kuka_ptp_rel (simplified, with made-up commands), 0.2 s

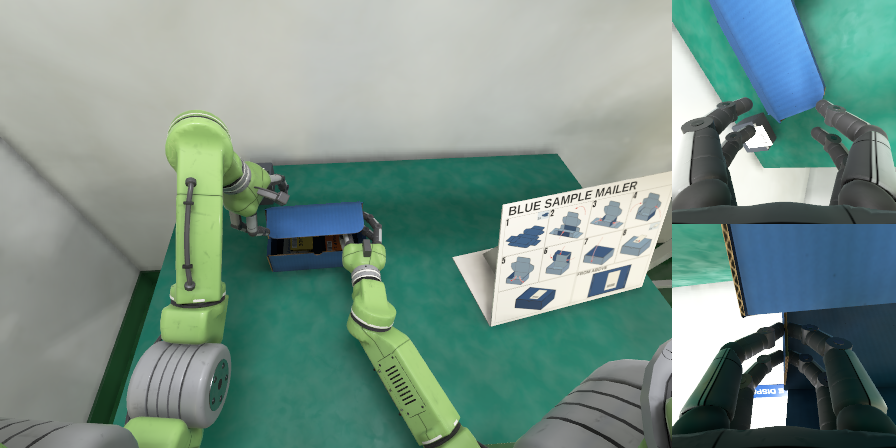R joints -27 -25 19 104 -52 -38 -15, 558 -85 126, 99 -2 -12, 3 100 7, 0, tips 19 -5 146, 18 8 145, -18 7 146, -18 -6 146. L joints -6 -20 88 62 64 -143 39, 528 118 219, 32 -16 -93, -83 43 -36, 70, tips 18 43 146, 18 -43 147, -18 -43 147, -18 42 146. Torso joints 683. Base. Camera 105 -4 722, 60 -3 -80, -5 -100 0

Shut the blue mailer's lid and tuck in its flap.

R: PTP_REL {A1 -0.03, A2 1.04, A3 -1.95, A4 0.92, A5 -0.02, A6 -0.03, A7 0.02}
L: PTP_REL {A1 -1.57, A2 8.26, A3 -0.07, A4 -11.39, A5 9.43, A6 -5.27, A7 16.04}
SET_torso({t1 1.6})
